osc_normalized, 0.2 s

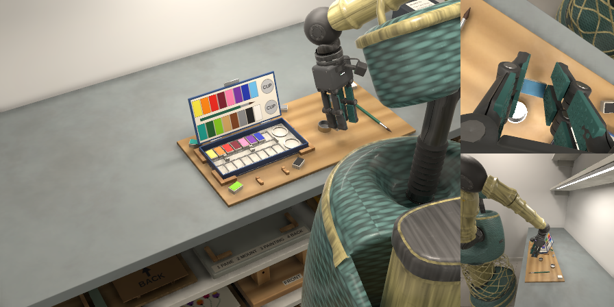R 574 -96 840, -29 -19 -94, -52 85 -1, 29. Camera -638 466 1827, 75 -18 -64, -24 -97 -1

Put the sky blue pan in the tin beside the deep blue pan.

[0.035, 0.106, 0.031, 0.001, 0.001, 0.203, 0.64]
